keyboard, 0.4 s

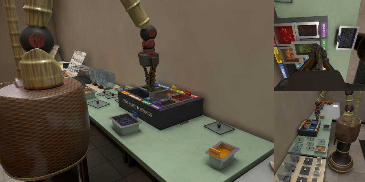R 60 305 1061, 2 100 1, -83 2 -55, 3. Base. Camera 491, -1 29 96, 100 3 0

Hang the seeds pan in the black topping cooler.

> d1 f36 x3
